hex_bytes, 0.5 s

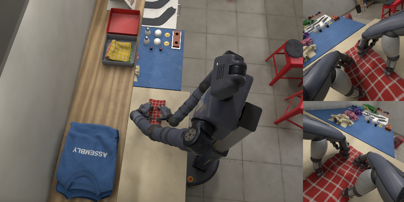R 80 1766 646, -35 94 3, -8 -6 99, 76, tips 17 2 125, 21 93 126, 4 94 125, -12 94 121, -27 91 108. L 13 1767 658, 26 97 -4, -34 5 -94, 81, tips 15 2 125, 21 -93 126, 4 -95 126, -12 -94 121, -27 -92 108. Base. Camera 1784, 1 92 39, 100 -1 0

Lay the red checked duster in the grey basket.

7FB7BE7FC7F17FA7F5A178038827E37FF7657EA8017607FA8067578027F877181D7FB83E80280080080093480B75F7DC7FE8837F08018797F980285E7FF7FD857817800800800
